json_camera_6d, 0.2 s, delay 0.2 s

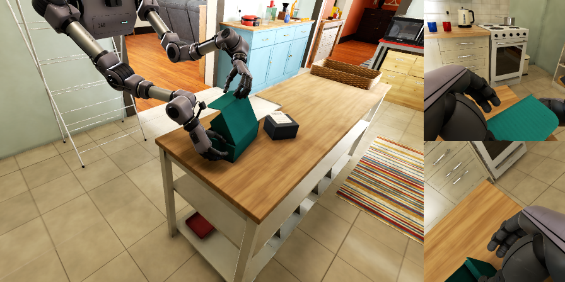R 44 25 851, 78 27 57, 2 90 -44, 35, tips 15 22 124, 23 72 125, 5 72 125, -13 72 122, -33 73 109. L 77 -197 896, -47 88 8, -61 -39 69, 49, tips 15 -15 125, 23 -79 126, 5 -79 125, -14 -79 122, -35 -79 110. Base. Camera 592, 5 -81 -58
{"right": {"position": [0.044, 0.025, 0.851], "rotation": [0.625, -0.356, -0.695, 0.016, 0.895, -0.445], "gripper": 0.035, "thumb": [0.015, 0.022, 0.124], "index": [0.023, 0.072, 0.125], "middle": [0.005, 0.072, 0.125], "ring": [-0.013, 0.072, 0.122], "little": [-0.033, 0.073, 0.109]}, "left": {"position": [0.077, -0.197, 0.896], "rotation": [-0.636, -0.274, -0.722, -0.611, -0.393, 0.687], "gripper": 0.049, "thumb": [0.015, -0.015, 0.125], "index": [0.023, -0.079, 0.126], "middle": [0.005, -0.079, 0.125], "ring": [-0.014, -0.079, 0.122], "little": [-0.035, -0.079, 0.110]}, "base": [0.000, 0.000, 0.000]}

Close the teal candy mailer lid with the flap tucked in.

{"right": {"position": [0.041, 0.028, 0.856], "rotation": [0.631, -0.354, -0.690, 0.014, 0.895, -0.446], "gripper": 0.034, "thumb": [0.011, 0.022, 0.124], "index": [0.022, 0.072, 0.125], "middle": [0.005, 0.071, 0.125], "ring": [-0.013, 0.072, 0.122], "little": [-0.034, 0.072, 0.109]}, "left": {"position": [0.068, -0.174, 0.921], "rotation": [-0.708, -0.310, -0.635, -0.594, -0.225, 0.772], "gripper": 0.049, "thumb": [0.015, -0.015, 0.125], "index": [0.024, -0.079, 0.126], "middle": [0.005, -0.079, 0.125], "ring": [-0.014, -0.079, 0.122], "little": [-0.034, -0.079, 0.110]}, "base": [0.000, 0.000, 0.000]}
